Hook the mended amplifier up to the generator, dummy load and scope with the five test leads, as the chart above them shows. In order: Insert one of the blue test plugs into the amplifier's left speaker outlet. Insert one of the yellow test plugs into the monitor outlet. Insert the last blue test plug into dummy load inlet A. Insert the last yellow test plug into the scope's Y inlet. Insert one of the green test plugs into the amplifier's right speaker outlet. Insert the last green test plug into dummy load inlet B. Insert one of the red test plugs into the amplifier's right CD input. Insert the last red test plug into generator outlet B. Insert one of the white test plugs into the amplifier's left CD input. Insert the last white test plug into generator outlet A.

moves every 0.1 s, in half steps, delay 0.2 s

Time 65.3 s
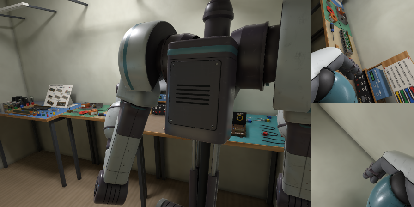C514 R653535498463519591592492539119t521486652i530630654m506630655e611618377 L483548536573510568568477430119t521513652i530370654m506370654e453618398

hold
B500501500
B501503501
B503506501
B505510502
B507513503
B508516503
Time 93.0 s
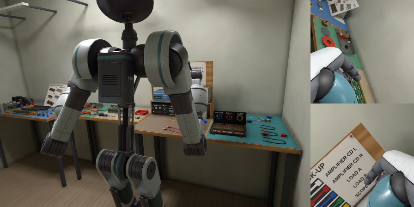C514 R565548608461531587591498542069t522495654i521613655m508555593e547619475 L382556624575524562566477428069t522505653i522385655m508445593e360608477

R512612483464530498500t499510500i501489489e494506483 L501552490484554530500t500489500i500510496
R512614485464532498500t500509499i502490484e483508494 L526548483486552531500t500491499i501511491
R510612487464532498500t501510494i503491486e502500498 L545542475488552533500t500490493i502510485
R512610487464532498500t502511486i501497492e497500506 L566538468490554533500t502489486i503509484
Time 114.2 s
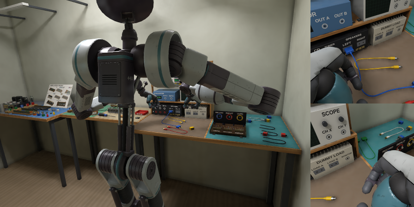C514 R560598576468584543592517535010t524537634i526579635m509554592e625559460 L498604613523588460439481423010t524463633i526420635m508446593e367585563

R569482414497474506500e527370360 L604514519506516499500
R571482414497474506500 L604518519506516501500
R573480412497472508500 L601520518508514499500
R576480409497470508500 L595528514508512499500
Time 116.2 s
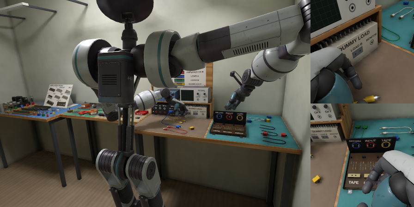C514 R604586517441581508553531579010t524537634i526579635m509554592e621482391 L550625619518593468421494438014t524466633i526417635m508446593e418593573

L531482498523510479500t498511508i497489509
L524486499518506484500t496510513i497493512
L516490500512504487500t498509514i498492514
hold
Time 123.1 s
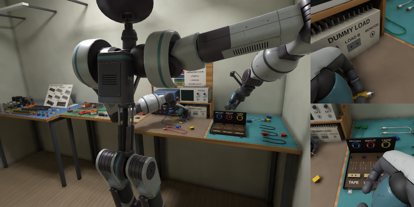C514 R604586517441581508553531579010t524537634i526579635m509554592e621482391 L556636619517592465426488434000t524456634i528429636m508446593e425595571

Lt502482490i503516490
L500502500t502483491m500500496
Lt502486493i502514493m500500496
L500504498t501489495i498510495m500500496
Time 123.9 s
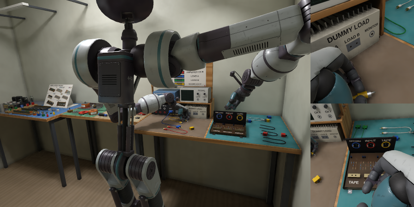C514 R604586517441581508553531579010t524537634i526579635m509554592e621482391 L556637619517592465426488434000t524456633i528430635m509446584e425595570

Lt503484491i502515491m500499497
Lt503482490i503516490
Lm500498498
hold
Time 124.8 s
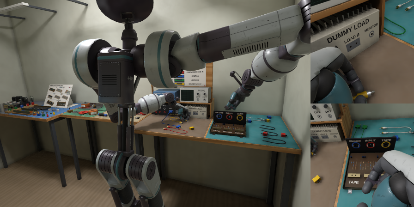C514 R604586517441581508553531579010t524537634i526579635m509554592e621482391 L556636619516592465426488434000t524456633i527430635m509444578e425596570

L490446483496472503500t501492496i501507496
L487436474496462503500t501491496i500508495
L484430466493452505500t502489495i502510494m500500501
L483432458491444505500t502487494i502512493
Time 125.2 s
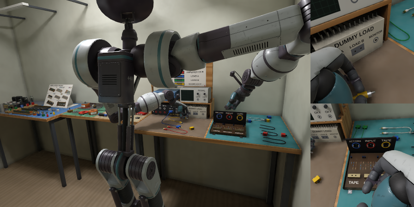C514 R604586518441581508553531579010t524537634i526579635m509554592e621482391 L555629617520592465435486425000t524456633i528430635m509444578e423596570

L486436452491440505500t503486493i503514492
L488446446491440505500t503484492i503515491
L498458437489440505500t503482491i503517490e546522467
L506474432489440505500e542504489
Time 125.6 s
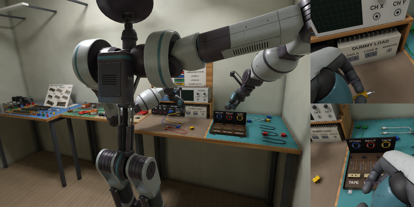C514 R604586517441581508553531579010t524537634i526579635m509554592e621482391 L552614609531590471469480407000t524456633i527430635m508444578e424601564

L520490438490440503500t503482490e538486515
L530502449490440503500i501517489e545474528
L541518465490440501500e555470529
L551526482490440499500e563466530
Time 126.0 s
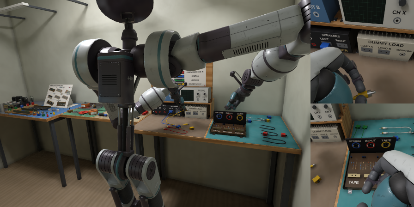C514 R604586517441581508553531579010t524537634i526579635m509554592e621482391 L554608596542589481512473404000t524455633i530430636m508444578e431603561

L559534499490440497500e574466523
L563536514492440497500e585482496
L566536524492442497500e597494467
L565542526492446497500e596496459
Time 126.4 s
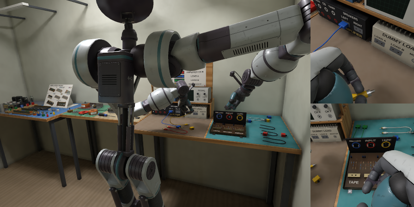C514 R604586517441581508553531579010t524537634i526579635m509554592e621482391 L564613592550587495552466421000t524455633i527430635m508444578e444597566

L559542531497454496500e578480485
L552542539499462496500e557464511
L539536543499474496500e539458525
L530530538500486498500e525462525
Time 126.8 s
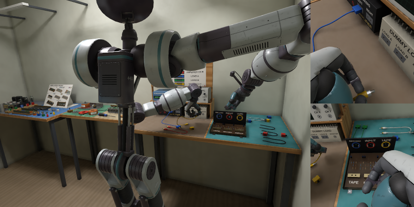C514 R604586517441581508553531579010t524537634i526579635m509554592e621482391 L578621599551585511576461449000t524456633i527430635m508444578e463594560

L515524528500494498500e511474522
L508514517500498498500e504484517
L503504508e501490510
L500504502500500500500t503484491i503515491
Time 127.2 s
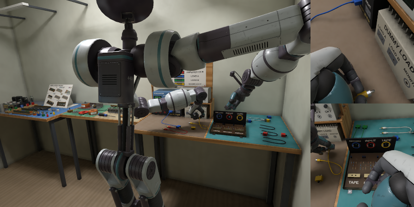C514 R604586518441581508553531579010t524537634i526579635m509554592e621482391 L584628607551584518582460460000t525455633i527430635m508444578e470587565

Lt502488494i502512494m500500499
Lt502492496i501508496
hold
hold
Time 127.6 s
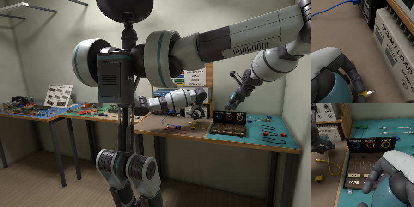C514 R604586517441581508553531579010t524537634i526579635m509554592e621482391 L585629608551584519582459460000t525456633i529430636m508444578e470585566

Lt501492496m500500501
hold
hold
L505498507498500500500e505490509
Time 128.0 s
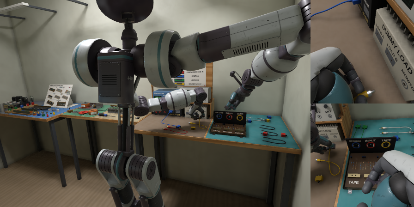C514 R604586517441581508553531579010t524537634i526579635m509554592e621482391 L585629608551584518582459460000t525456634i527430636m509444578e470585566

L510496513496502501500e512476518
L519494526494504503500t501491496i501509495e523458527
L524492535489504505500e530446532
L526492537489504505500e532440532
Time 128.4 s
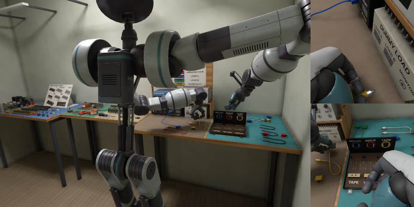C514 R604586517441581508553531579010t524537634i526579635m509554592e621482391 L586628610551585517582459460000t525456633i527430636m508444578e471583568

L522492535491504505500t501489495i502510494e531442528
L517494528494504503500t501487494i502512493e524454519
L509496521t502486492i503514491e514470514
L506498515t502486493i503513492e507480511
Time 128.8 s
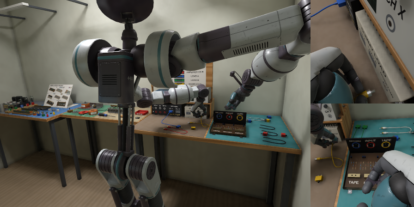C514 R604586518441581508553531579010t524537634i526579635m509554592e621482391 L591627617548587510582459461000t525456634i527430636m508444578e477571574

L505500511t501488494i502511493e505482511
Lt501492496i502508495m500500499e503482510
L502500502i501508495
hold
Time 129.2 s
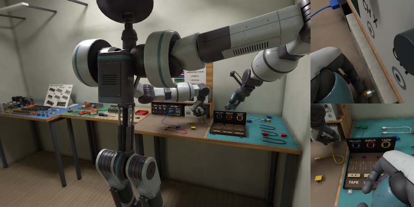C514 R604586517441581508553531579010t524537634i526579635m509554592e621482391 L592627621547588508582459460000t525456633i528430636m508444578e480565577

hold
hold
L500498502
Lt501490495i502510494m500500501
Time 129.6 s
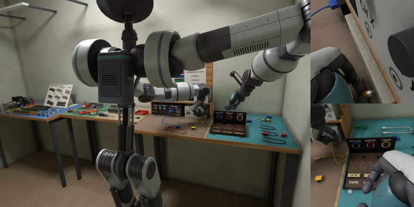C514 R604586517441581508553531579010t524537634i526579635m509554592e621482391 L592627621548588508582459460000t525456633i527430636m509444578e480564578

L501500504t501487494i502512493e501488506
L503500506t501487493i502513492e505480511
L505498509t502485492i503515491e505478511
L505500511t503483490i504517489e507482507
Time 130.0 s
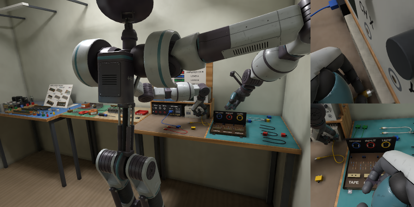C514 R604586517441581508553531579010t524537634i526579635m509554592e621482391 L592627621547588508582459461000t525456633i527430635m509444578e480563578

L507500511t503480488i504520487e507482507
L509498511t504477487i504522485e509480507
L508500513t505475484i506525482e509480505
L508498515t506473483i506527480e510480503
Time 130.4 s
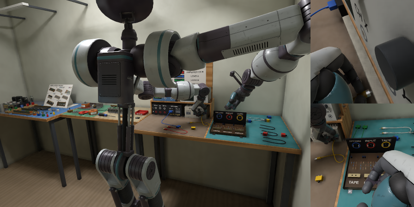C514 R604586517441581508553531579010t524537634i526579635m509554592e621482391 L593627623547588508582459461000t523455633i527430636m508444578e481560580

L507500511e508486501
hold
hold
hold
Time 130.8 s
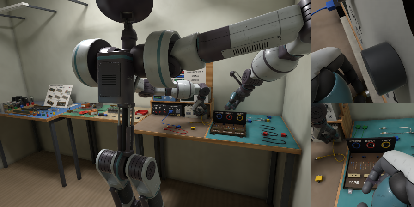C514 R604586517441581508553531579010t524537634i526579635m509554592e621482390 L593627624547588509582459461000t523455633i527429636m508444578e482557581

L504500502t504480489i504520487
L502500498t501494497i501507497e499490508
L500500498t500501500i499500500
Li500499500
Lt500501500i500499500
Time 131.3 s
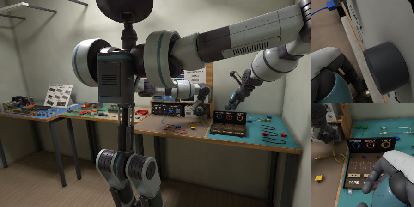C514 R604586517441581508553531579010t524537634i526579635m509554592e621482391 L593627624548588509582459461000t523455633i527429636m508444578e481556582

Lt500501500i500498500
L499498496502500498500t499504500i499496500
L493492491504500499500t500508500i499492499m500501505
L486480484508504497500i499492499m500500507
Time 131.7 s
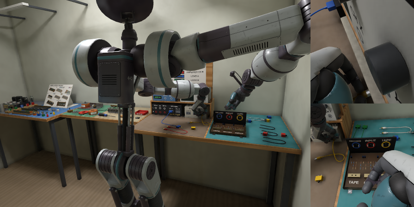C514 R604586517441581508553531579010t524537634i526579635m509554592e621482391 L593627624548588508582459461000t523456633i527428636m508444578e481555582

L481468474513512496500t501504500i499496499m500500507
L476462463514524498500i500499500m500500507
L475456455514536500500i500501500m500501506e443484537
L473454454514548502500m500501506e436474543
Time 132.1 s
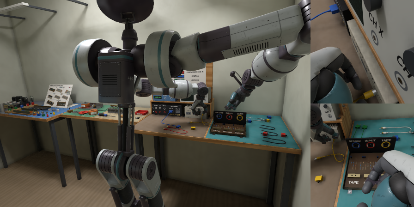C514 R604586517441581508553531579010t524537634i526579635m509554592e621482391 L591623620550586512580460455011t523463633i526420635m508444585e475556586

L469458454514556504500e432470542
L461470457512558503500e422474541
L454474466512558501500e413474540
L445486475510560497500e397480536
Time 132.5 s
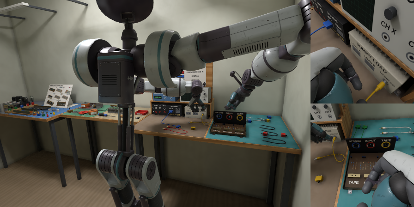C514 R604586517441581508553531579010t524537634i526579635m509554592e621482391 L585614610552586505561468427010t524463633i526420635m508445592e461552594

L438494480511560493500e385482532
L431502486511560493500e378482527
L427508487511558491500e375482521
L425510491511558491500e372480512
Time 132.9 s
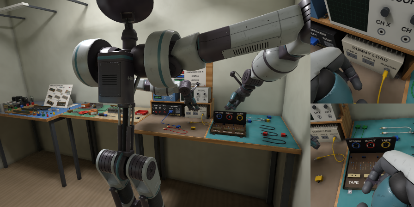C514 R604586517441581508553531579010t524537634i526579635m509554592e621482391 L574610603551585491524476406010t524463633i526421635m508445592e441547602

L423510491511560491500e374476507
L423510491511560491500e381470502
L425514491509558491500e391464499
L429516491509558491500e408460497
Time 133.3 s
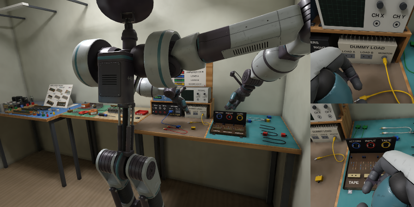C514 R604586518441581508553531579010t524537634i526579635m509554592e621482391 L558612599548585477481485403010t524463633i526421635m508445592e415543605

L433522490509556491500e426456497
L439530487509548491500e446462497
L448536484507538493500
L460542481502526496500
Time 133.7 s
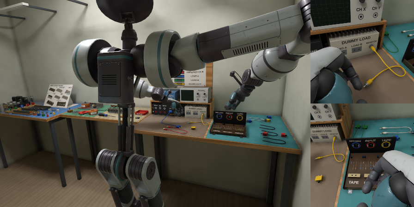C514 R604586517441581508553531579010t524537634i526579635m509554592e621482391 L542616596540585466442495419010t524463633i526421635m509445592e396535604

L472540484500516498500
L483532490
L491522493500504500500
L497510496
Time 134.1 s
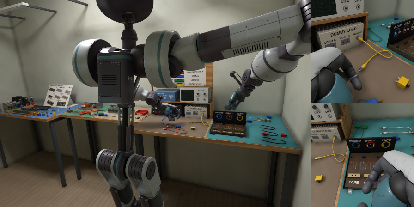C514 R604586517441581508553531579010t524537634i526579635m509554592e621482391 L533624591535585461426500433010t524463633i526421635m508445592e390533603

hold
hold
hold
L504504499t500504500i499496500
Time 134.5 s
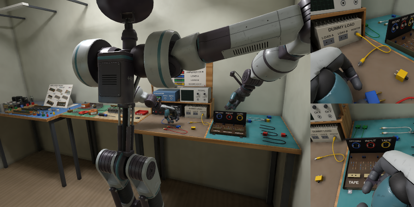C514 R604586517441581508553531579010t524537634i526579635m509554592e621482391 L532627590535585460425500434010t524463633i526421635m508445592e389534603

L511510495t500507500i499493500
L519520490t501510501i499491500
L524526489t500507500i499493500
L521530491500498500500
L515530492
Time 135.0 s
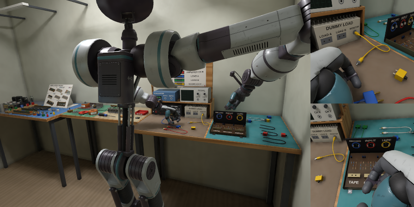C514 R604586517441581508553531579010t524537634i526579635m509554592e621482391 L534629589534585460425500434019t524470633i525414635m508445593e391537603

L509526495
L502520498
L500514500
L500510500
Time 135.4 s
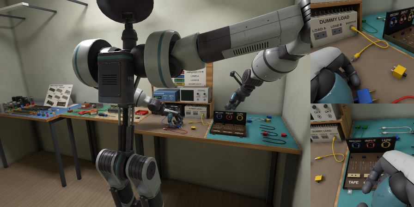C514 R604586517441581508553531579010t524537634i526579635m509554592e621482391 L537635588535585460425499434025t524473633i525410635m508445593e395543602

hold
hold
hold
hold
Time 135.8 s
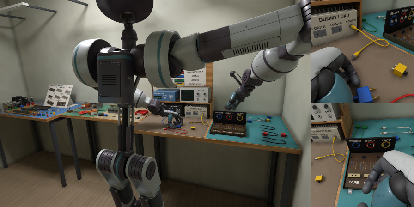C514 R604586517441581508553531579010t524537634i526579635m509554592e621482391 L537637588535585460425500434025t524474633i525410635m508445593e395544601

Lt500499501i500500501
Lt500496501i500504501
L500504498t500495500
L500504498i500505501
L500502500i501505500
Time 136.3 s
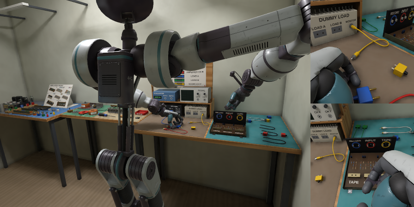C514 R604586517441581508553531579010t524537634i526579635m509554592e621482391 L537637588535585460425500434024t524473633i525411635m508445593e395544601

Lt500497500i501505500
Li501505500
L500502500t499497500i500505500
Lt500493498i501508497m500500499
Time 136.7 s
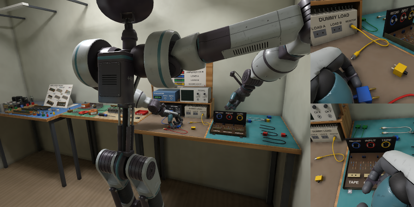C514 R604586517441581508553531579010t524537634i526579635m509554592e621482391 L537637587535585460425500434017t525469633i526418635m508445593e395545601

Lt501480492i503519491m500500496
Lt503470486i506527484
Lt503470486i506528484m500500496
Li506528483m500500496
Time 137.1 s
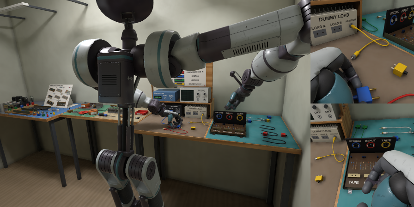C514 R604586517441581508553531579010t524537634i526579635m509554592e621482391 L537637587535585460425500434014t525467633i526420635m509445591e395545601

Lt503469485i506529483m500500496
Lm500500496
Li506529482m500500496
hold
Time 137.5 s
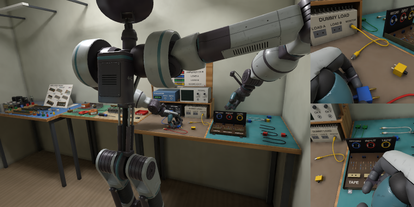C514 R604586517441581508553531579010t524537634i526579635m509554592e621482391 L537637587535585461425500434013t525467633i526420636m509445586e394545601

L500500500m500500496
L500498500
L502494500
L502486502500496498500t503469484i506530482m500499498
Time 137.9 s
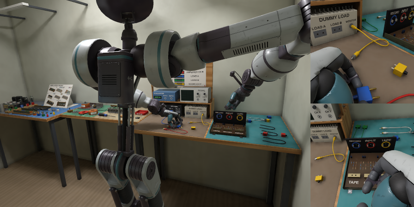C514 R604586517441581508553531579010t524537634i526579635m509554592e621482391 L537637587535585461425500434013t525466634i526420636m509445581e394545601

L501476504500488498500
L503468506498476500500
L505464509500466500500
L506466513500456500500e485554472
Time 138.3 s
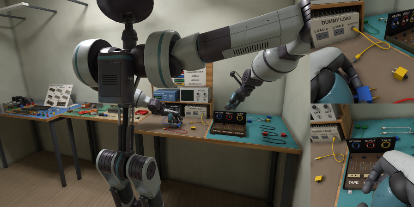C514 R604586518441581508553531579010t524537634i526579635m509554592e621482391 L538634588537585462428500431013t525466634i526420636m509444578e392546600

L510468515500446500500e501558474
L514468518500440500500e521560476
L514472518502440500500e537560480
L516474518502440502500e554554484
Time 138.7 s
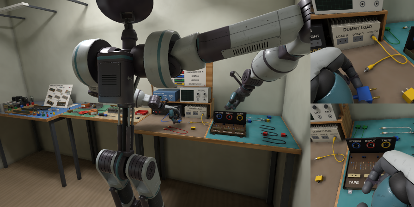C514 R604586517441581508553531579010t524537634i526579635m509554592e621482391 L539626591547584474453499412013t525466634i526420636m509444578e389556595

L516480518502438502500e570552486
L518484520502438502500e582550486
L520492521502440502500e591548485
L523496523502440502500e599544482
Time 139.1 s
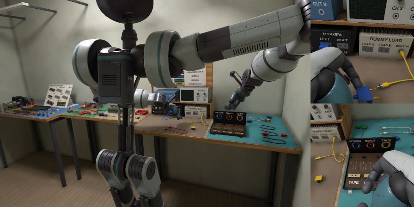C514 R604586518441581508553531579010t524537634i526579635m509554592e621482391 L543620597553584497495499400013t525466634i526420636m509444578e399567591

L525500525502440502500e604542476
L525504527500438502500e608540473
L525508527500438502500e611536469
L527514527501440504500e609530465
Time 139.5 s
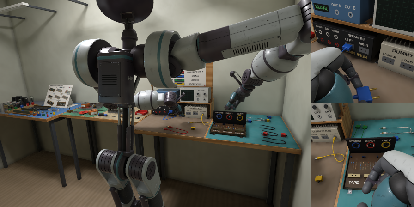C514 R604586517441581508553531579010t524537634i526579635m509554592e621482391 L547619603550585520538499407013t525466634i526420636m509444578e418577587

L528516532501442504500e607524463
L528520536502448502500e599516466
L530526538502456502500e587492482
L527526542502468502500e572472501
